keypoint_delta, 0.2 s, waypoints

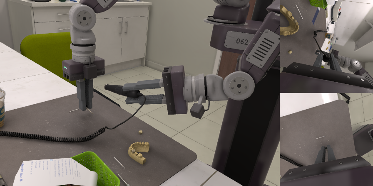R -142 356 661, 2 100 -3, 76 0 65, 11. L -8 264 568, -94 24 22, -25 -97 2, 26. Camera 393, 3 42 91, 100 -7 0

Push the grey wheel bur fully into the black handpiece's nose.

R500462533533497482517496466 L500500500507524500494474501
